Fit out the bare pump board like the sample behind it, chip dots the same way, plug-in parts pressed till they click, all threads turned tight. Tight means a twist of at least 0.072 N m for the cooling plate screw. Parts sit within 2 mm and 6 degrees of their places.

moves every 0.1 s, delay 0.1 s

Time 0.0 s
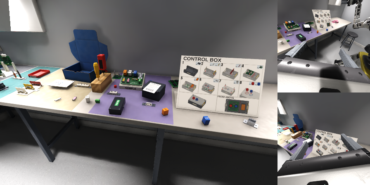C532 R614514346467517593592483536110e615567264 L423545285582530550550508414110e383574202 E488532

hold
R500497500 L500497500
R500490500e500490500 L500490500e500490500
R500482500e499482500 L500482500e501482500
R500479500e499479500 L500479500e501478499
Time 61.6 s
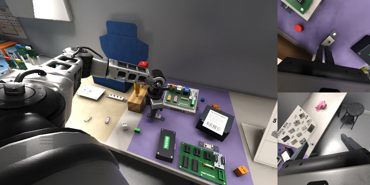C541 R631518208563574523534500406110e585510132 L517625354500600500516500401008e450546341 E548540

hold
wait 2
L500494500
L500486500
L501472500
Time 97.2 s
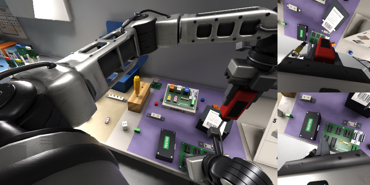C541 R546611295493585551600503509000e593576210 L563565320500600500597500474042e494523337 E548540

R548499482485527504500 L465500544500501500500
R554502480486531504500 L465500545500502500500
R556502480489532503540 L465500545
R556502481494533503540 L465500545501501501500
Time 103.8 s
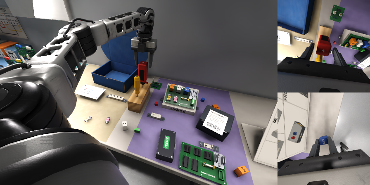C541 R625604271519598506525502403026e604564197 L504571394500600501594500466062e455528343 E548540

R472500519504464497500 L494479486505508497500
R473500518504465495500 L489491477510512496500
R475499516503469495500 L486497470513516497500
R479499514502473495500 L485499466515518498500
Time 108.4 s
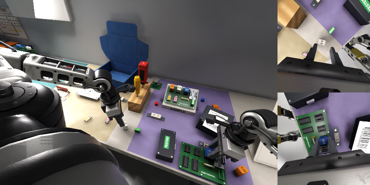C540 R566620304481598509536499593026e592563229 L481611334521598504518500402043e405530315 E548540

E474500
E444500
E410500
E381500
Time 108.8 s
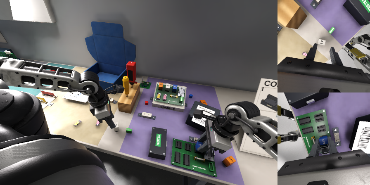C540 R550620315479598505517499598026e590563246 L460611328520598508537500407043e390530296 E537540

E361500
E351500
E352500
E364500
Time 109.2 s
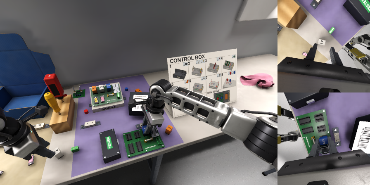C540 R489620328480598492457499590026e561563295 L408611287512598518584500445043e370530219 E502540

E386500
E417500
E452500
hold
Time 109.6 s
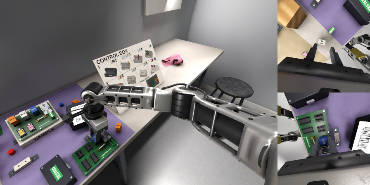C540 R448620315485598484423499564026e527563315 L391611244503598521599500485043e384530166 E477540

R504518499
hold
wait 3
R502510499
R501503500
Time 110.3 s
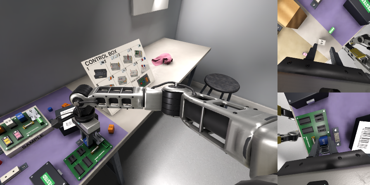C540 R446620314486598484422499563026e526563315 L391611242503598521599500487043e385530165 E476540

R500501500
R500501500500500499510
hold
hold
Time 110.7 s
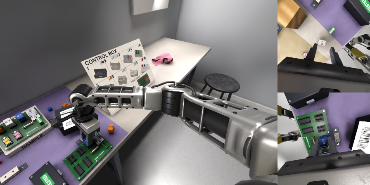C541 R447620314486598484422500563036e526562314 L391611242503598521599500487043e386529164 E476540

hold
R500499500
R500493500
R501486501500499500500e501497502
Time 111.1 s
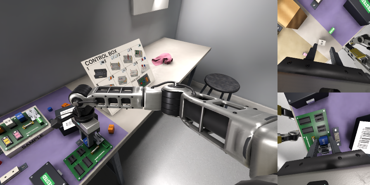C541 R447618313487598484422500563036e526562315 L391611242503598521599500487043e386529164 E476540

R506482505503495500500
R512481510506490500500
R523488521511481500500
R533497529514472499500
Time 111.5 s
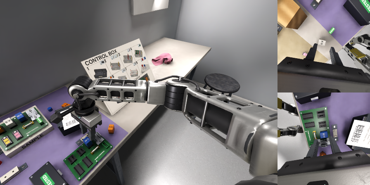C541 R452611318488599491413494549036e530558318 L391611242503598521599500487043e386529164 E476540

R538500531511468495500
R536500528506470492500
R525500519502479493500
R513501510501488496500
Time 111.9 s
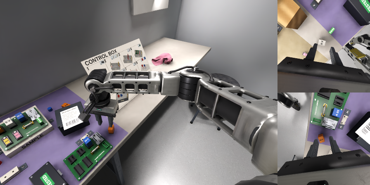C541 R466611330498600499400498510036e539553321 L391611242503598521599500487043e386529164 E476540

R505501504500495498500
R502501502500499499500
R500500500
hold
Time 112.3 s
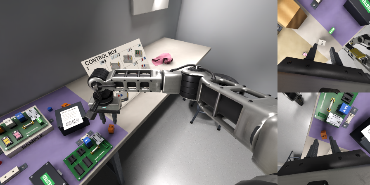C541 R468611331500600500400500505036e539553322 L391611242503598521599500487043e386529164 E476540

hold
hold
R500509500
R500518500500501500500
R500521500
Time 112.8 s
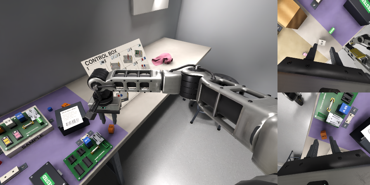C541 R468614331500600500400500505036e539554321 L391611242503598521599500487043e386529164 E476540

R499518500500501500500
R500517500
R500514500
R500508500
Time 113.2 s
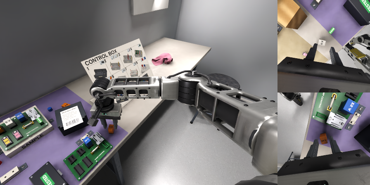C541 R468622331500600500400500507036e538557320 L391611242503598521599500487043e386529164 E476540

hold
hold
R500500500500500500463
hold
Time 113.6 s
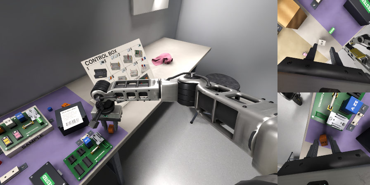C541 R467623331500600500400500507035e538558320 L391611242503598521599500487043e386529164 E476540

hold
hold
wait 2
R500494500
R500486500
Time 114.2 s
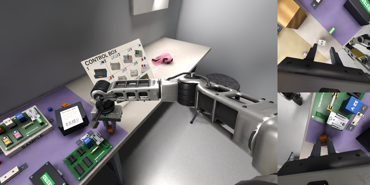C541 R468622331500600500400500507019e538557320 L391611242503598521599500487043e386529164 E476540

R499473500500501500500
R498463498501504500500
R494464494501511502500
R489473490502520504500
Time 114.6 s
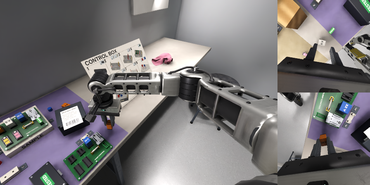C541 R466608330499600501401499515019e539552322 L391611242503598521599500487043e386529164 E476540

R484486487503529506500
R479495484503535508500e492509496
R478500482502537509500e491514494
R479500482501537509500e490514493
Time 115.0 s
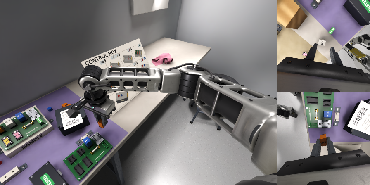C541 R459605324491599507416489553019e536554320 L391611242503598521599500487043e386529164 E476540

R479500482498537509500
R479500481496537508500
R480501480494537506500
R480500480493538504500
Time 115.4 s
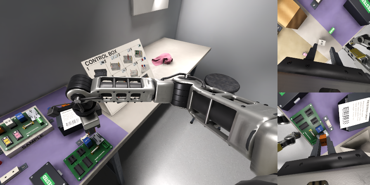C541 R450605316484598510458484590019e529560317 L391611242503598521599500487043e386529164 E476540

R481500480492538501500
R482500481492537498500
R482501480492537496500
R482501480492537495500
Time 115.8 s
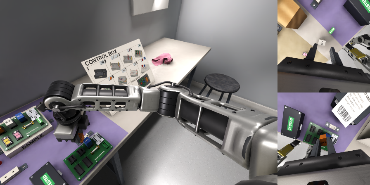C541 R441605306491599505520496598019e517562311 L391611242503598521599500487043e386529164 E476540

R484500481494535494500
R486500484496530494500e476493487
R491500489498520497500e484493493
R495499495499511499500
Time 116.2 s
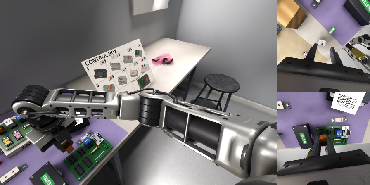C541 R435605300500600501559499580019e507560305 L391611242503598521599500487043e386530164 E476540

R498499498499505500500
hold
hold
R501507500
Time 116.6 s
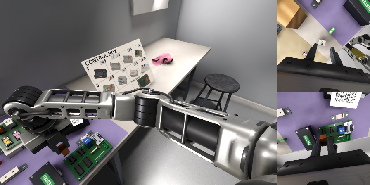C541 R435605299500600500563500578019e506560304 L391611242503598521599500487043e386529164 E476540

R501514500
R500522500
R500525500
R500523500
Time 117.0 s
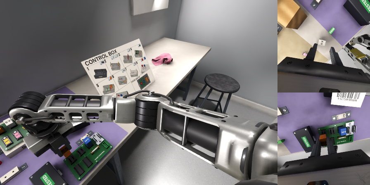C541 R435612299500600500563500578019e507564303 L391611242503598521599500487043e386529164 E476540

R500516500
R500511500
R500509500
R500507500
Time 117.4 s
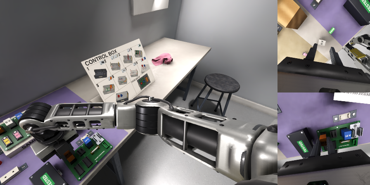C541 R435619299500600500563500578019e507566302 L391611242503598521599500487043e386530164 E476540

R500508500
R500508500
hold
hold
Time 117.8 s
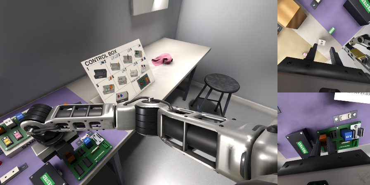C541 R434619299500600500563500578019e507566302 L391611242503598521599500487043e385530164 E476540

R501512500
R502516500
R503519500
R504522500
R504521500
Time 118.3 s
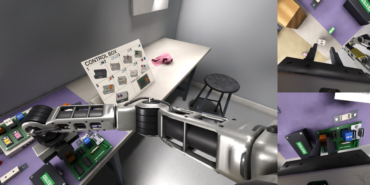C540 R434620299499600501563500578019e507566302 L391611242503598521599500487043e385530165 E476540

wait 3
R505522500
R505523500
R505524500
hold
hold
E508500
E529500
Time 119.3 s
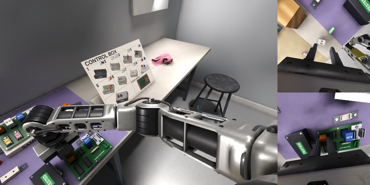C540 R434620300498600501562500578019e507566302 L391611242503598521599500486043e385530165 E476540

E552500
E563500
R505524499 E551500
hold
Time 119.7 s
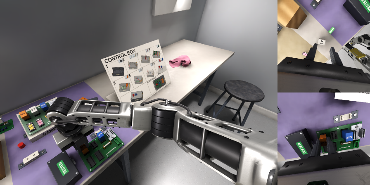C540 R453620312499600501579500562019e524566299 L397611267508598520593500464043e374530193 E490540

hold
hold
hold
hold
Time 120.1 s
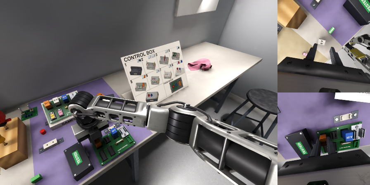C540 R457620314499600501581500558019e527566297 L399611271508598519592500460043e373530198 E492540

hold
L499509506
L498517509500501500500
L498520509
L498520507
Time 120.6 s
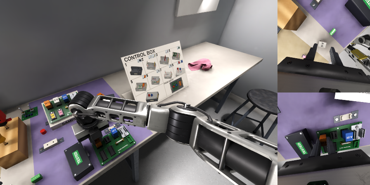C540 R457620314499600501581500558019e527566297 L399617273509598520591500459043e371531203 E492540

L498518505
L499515503
hold
L500503501
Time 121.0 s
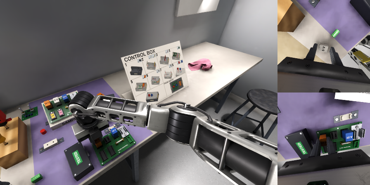C540 R457620314499600501581500558019e527566297 L399622274508598520591500459043e370532207 E492540

hold
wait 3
L498501503
L498502504
hold
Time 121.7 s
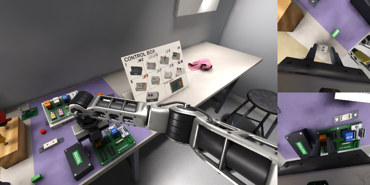C540 R457620314499600501581500558019e527566297 L398622275508598520591500459043e370532207 E492540

hold
L499501501499500500460
L499501501499500500460
L499501502500500500469
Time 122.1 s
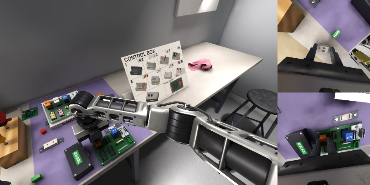C540 R457620314499600501581500558019e527566297 L398623275508598519591500459027e370532207 E492540

hold
hold
hold
R503513499
R501504500
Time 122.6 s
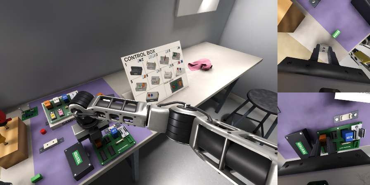C540 R457620314499600501581500558019e528566297 L398622275508598519591500459027e370532207 E492540

R500502500
R500501499499501499510
hold
R500500500500500499500 L500500500
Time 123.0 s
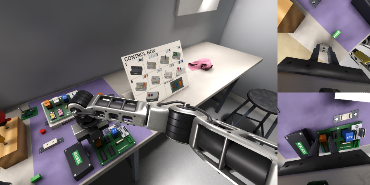C541 R457620313500600500582500558029e527566297 L399622275508598519591500459027e371532206 E492540

R501495500 L500496500
R501487500 L500489500
R505473501501501500500 L501475501500501500500
R512461502502502500500 L504464502
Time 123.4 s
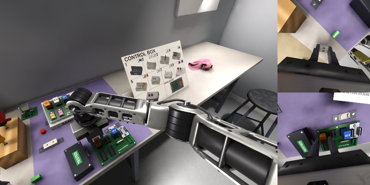C541 R458614314500600501582499557029e528564298 L399617275508598519591500459027e371531204 E492540

R528455503504505499500e527484517 L513464509500503503500
R544453504505508499500e542471524 L523472517500505506500
R555452505507510499500e554454526 L533485525501507509500
R560452506508511499500e558439521 L539495530503508511500
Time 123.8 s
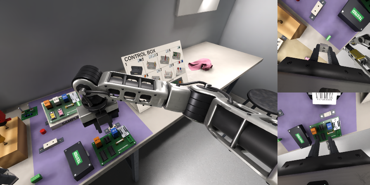C541 R475593315501600509587494548029e545551308 L408604281502598519588508453027e370532211 E492540

R561452505507512499500e558437511 L543499533504509510500
R562451504507512499530 L545500534504510507500
R562450504508512499500e556449491 L546501533504511503500e513507564
R562450505508511499500e557446482 L547501532503511499500e518504557
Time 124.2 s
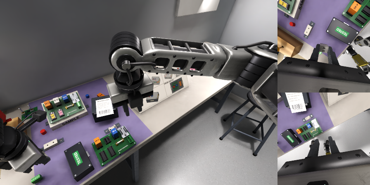C541 R504569318505597523595488529059e570527309 L430604298495596526577520440027e372536241 E492540

R561448505508511500500e556453474 L547500532501511496500
R561448504508511501500e553465468 L549500531498511494500
R561447505508511501500e552469461 L549500531496512493500
R561448505508511501500e548476458 L548500530494512492500
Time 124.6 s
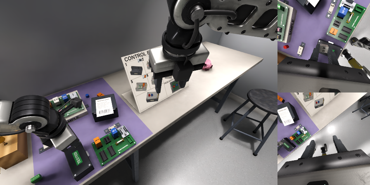C541 R527549320508594533598487514059e594510295 L448604310506597523568513428027e383538263 E492540

R561451504509511502500e544488457 L544500527493511493500
R561457504509511502500e540495456 L538500523494509494500
R561470504509510502500e536507458 L525500515496506496500
R560482504509510502500e533518461 L513500508498503498500
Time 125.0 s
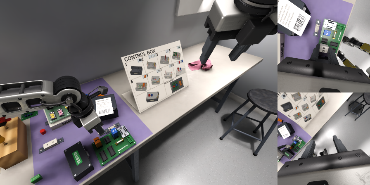C541 R554531322510589544599490497059e612508277 L464604319516598513559500419027e394539275 E492540

R560490503509510503500
R559492503509510503500 L501500501
R555492503509509503500
R548493503508508503500
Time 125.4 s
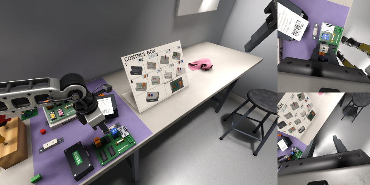C541 R582526323513583555598498480059e623520260 L465604320517598512558500419027e395539277 E492540

R533495502505506502500
R517497501503503500500
R506499500
hold
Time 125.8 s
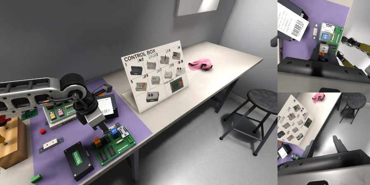C541 R589525323514581557597500476059e626524255 L465604320517598512558500419027e395539276 E492540

hold
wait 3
L500500499
L501499498
hold
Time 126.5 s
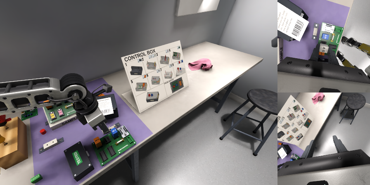C541 R589525323515581557597499476059e626524255 L465604320517598512558500419027e395539276 E492540

hold
hold
L500507500
L500514500
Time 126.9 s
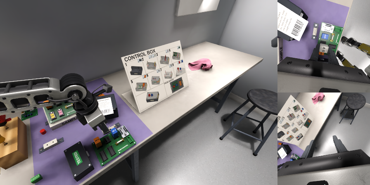C541 R589525323515581557597499476059e626524255 L465605320517598512558500419027e395540276 E492540

L500522499
L500526500
L500523499
L500516499
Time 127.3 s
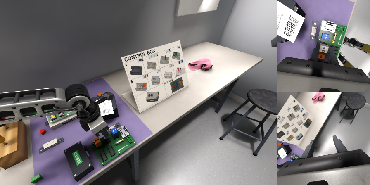C541 R589525323515581557597499476059e626524255 L465615320517598512558500419027e396545276 E492540

L499511500
L499509500
L500507500
L500507500
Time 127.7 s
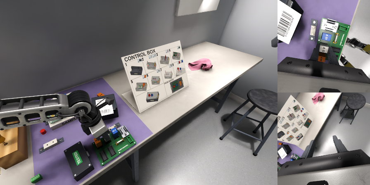C541 R589525323515581557597499476059e626524255 L465618320517598512558500419027e396546276 E492540

L500507500
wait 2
L500509499
L499513498
L499516498
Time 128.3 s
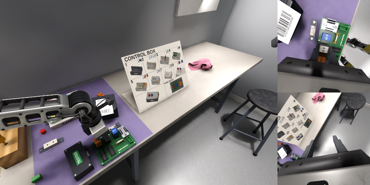C540 R589525323515580558597499476059e626524255 L465619320517598513558500419027e396547277 E492540

L499518497
hold
hold
E502500
E515500
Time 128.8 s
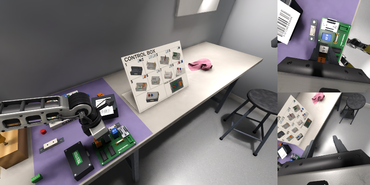C540 R589526323515580558597499476059e626524255 L465620320518598513558500419027e396547277 E492540

E542500
E575500
E607500
E631500
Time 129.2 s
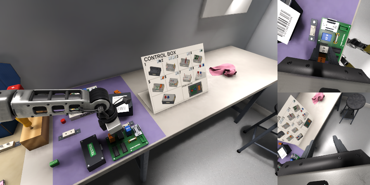C540 R611525296529580552588499452059e629524221 L491620326520598508535500406027e413547302 E507540

L498516498 E645500
E647500
E637500
E615500
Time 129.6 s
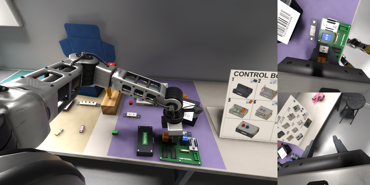C540 R630525209555580521537499407059e596524140 L556620308521598493467500406027e481547339 E547540

E584500
E549500
hold
hold
